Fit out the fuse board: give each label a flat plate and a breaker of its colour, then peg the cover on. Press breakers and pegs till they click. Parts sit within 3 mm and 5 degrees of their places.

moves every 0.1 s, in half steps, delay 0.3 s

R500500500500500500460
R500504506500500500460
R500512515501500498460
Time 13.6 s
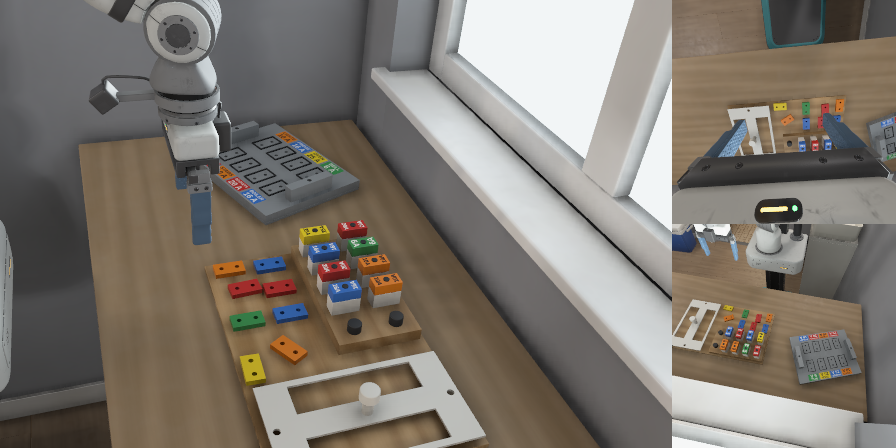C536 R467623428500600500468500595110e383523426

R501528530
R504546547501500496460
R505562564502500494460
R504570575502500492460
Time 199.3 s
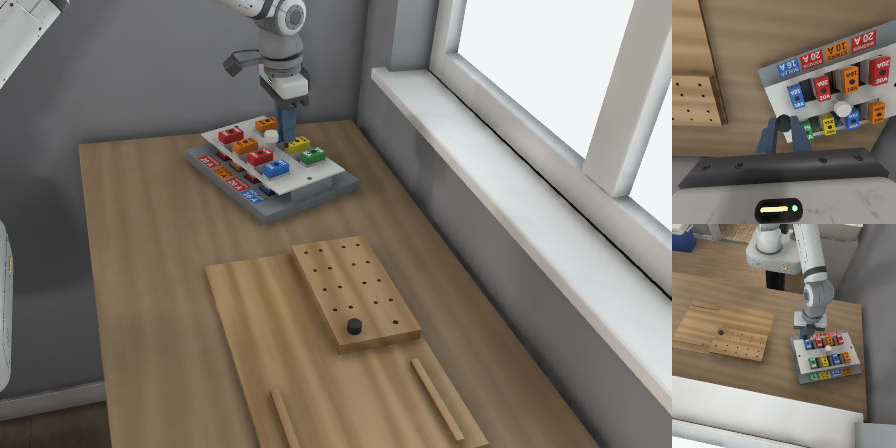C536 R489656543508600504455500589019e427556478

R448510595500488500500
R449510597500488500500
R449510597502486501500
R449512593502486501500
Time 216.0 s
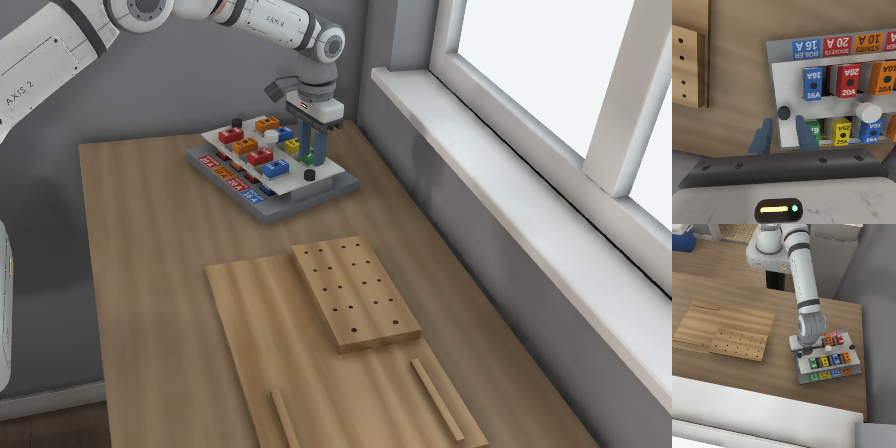C536 R502666543499600500436499577033e439575485

R433464438500500500540
R431466437500500500540
R436470443499500502540
R446474450499500502540
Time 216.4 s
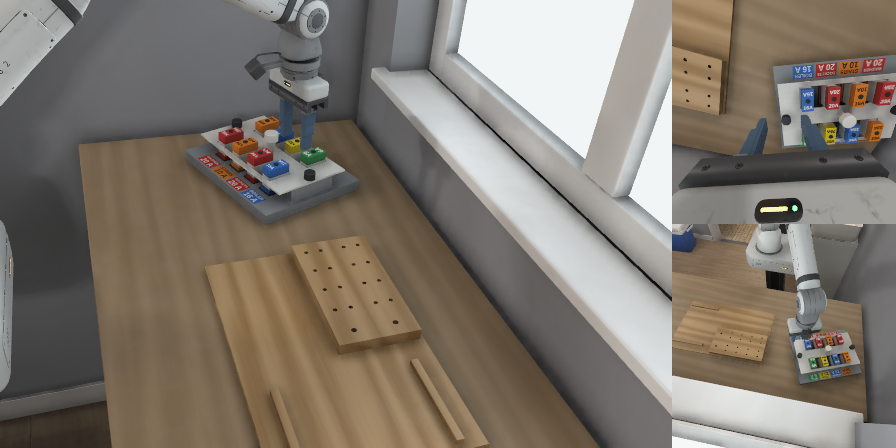C536 R493655535500600501436499577052e432560478

R462482466498500501535
R477490478
R488496490
R497498497500500500500
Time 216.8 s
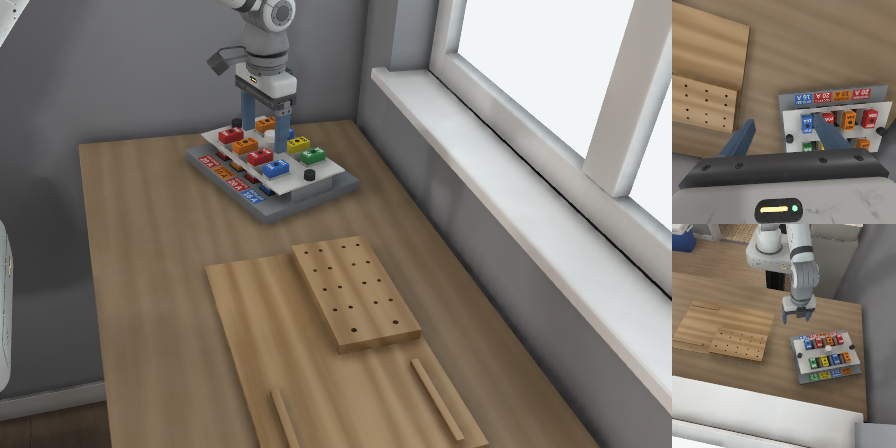C536 R480649523499600501437499577088e421546468

hold
hold
hold
hold
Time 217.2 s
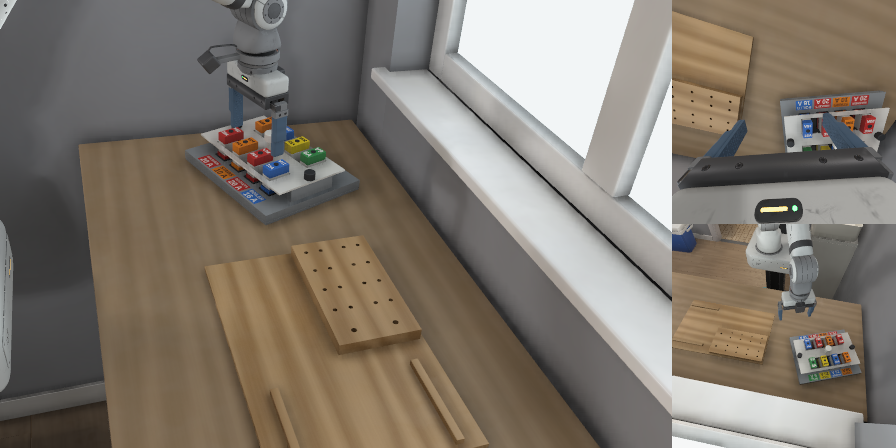C536 R478648521499600500436499577110e419543466

hold
hold
hold
hold
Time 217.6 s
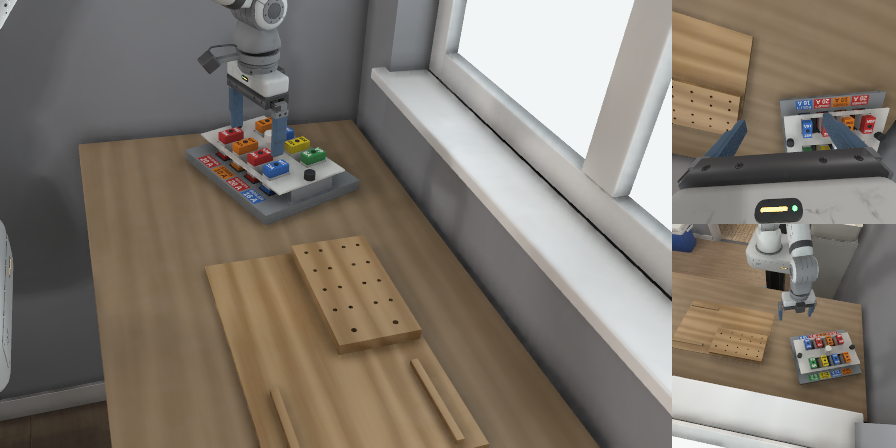C536 R478648522499600500436499577110e419543466

hold
hold
hold
hold
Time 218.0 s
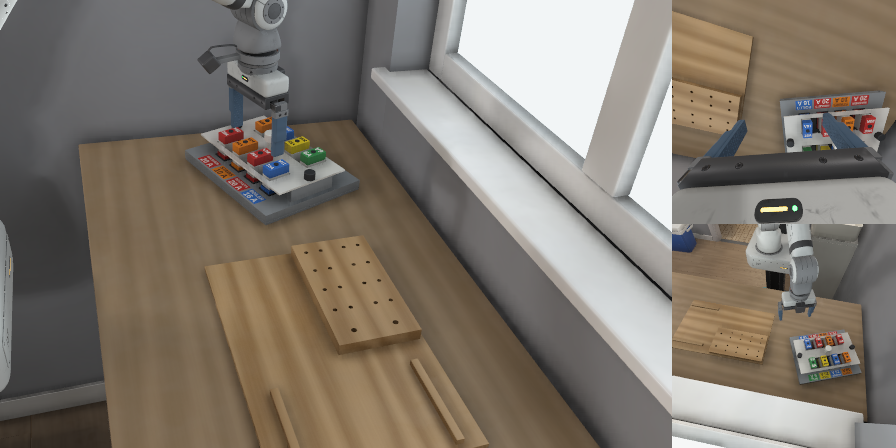C536 R478648522499600500436499577110e419543466

done
